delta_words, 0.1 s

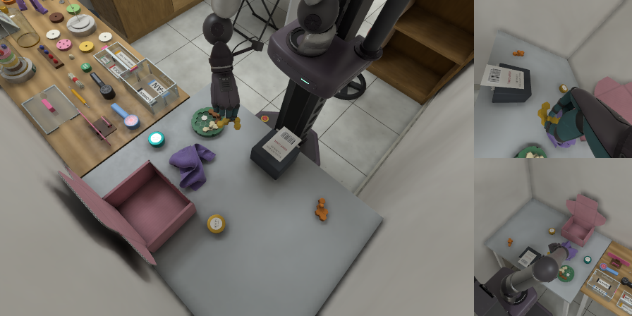R 6 658 464, 0 100 -2, 19 -2 -98, 3, tips 16 34 124, 16 58 126, 6 45 62, -10 43 56, -22 42 51. Base. Camera 823, 3 90 43, 100 -4 0

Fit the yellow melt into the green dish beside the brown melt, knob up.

R left 34 down 17 away 42 ccw 12 close 3t502515495i503486495m500500500r500500500l500500500
